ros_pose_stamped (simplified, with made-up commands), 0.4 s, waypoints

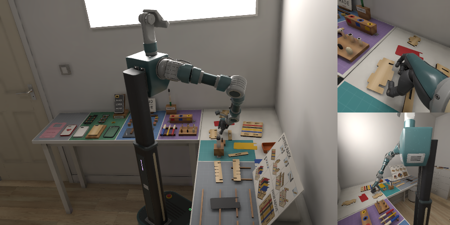R 384 -206 21, -28 30 -91, 76 65 -2, 30, tips 16 16 107, 16 78 108, 7 43 74, -10 40 66, -21 39 60. Base. Camera -1025 -1275 1115, 60 66 -46, 70 -71 -11
pose: {position: {x: 0.3839, y: -0.2056, z: 0.0214}, orientation: {x: -0.409, y: -0.888, z: -0.079, w: 0.193}}
gripper: {position: 0.0301}
thumb: {thumb_x: 0.0156, thumb_y: 0.0156, thumb_z: 0.1074}
index: {index_x: 0.0161, index_y: 0.0779, index_z: 0.1076}
middle: {middle_x: 0.0065, middle_y: 0.0434, middle_z: 0.0738}
ring: {ring_x: -0.0098, ring_y: 0.0401, ring_z: 0.0663}
little: {little_x: -0.0215, little_y: 0.0390, little_z: 0.0598}
base: {forward: 0.0000, left: 0.0000, turn_left: 0.000}

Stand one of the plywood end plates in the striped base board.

pose: {position: {x: 0.3843, y: -0.2044, z: -0.0059}, orientation: {x: -0.410, y: -0.888, z: -0.075, w: 0.192}}
gripper: {position: 0.0303}
thumb: {thumb_x: 0.0155, thumb_y: 0.0155, thumb_z: 0.1074}
index: {index_x: 0.0159, index_y: 0.0782, index_z: 0.1081}
middle: {middle_x: 0.0066, middle_y: 0.0435, middle_z: 0.0740}
ring: {ring_x: -0.0098, ring_y: 0.0401, ring_z: 0.0667}
little: {little_x: -0.0209, little_y: 0.0390, little_z: 0.0603}
base: {forward: 0.0000, left: 0.0001, turn_left: 0.000}
